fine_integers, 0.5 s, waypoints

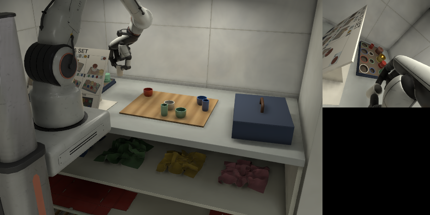R 650 127 145, 1 1 -100, 34 94 2, 14, tips 25 41 155, 25 89 157, 9 64 91, -15 60 82, -31 58 74. Base. Camera -620 -633 580, 84 36 -40, 39 -92 0
65015,12734,14534,5418,30891,247,1357,2466,4138,15459,2469,8888,15673,937,6363,9148,-1468,6014,8168,-3114,5810,7382,0,0,0

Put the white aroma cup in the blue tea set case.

67746,32099,13585,5415,30854,482,0,2491,4453,15368,2531,8540,15549,939,6313,9138,-1445,5974,8142,-3039,5824,7419,-21,23,0
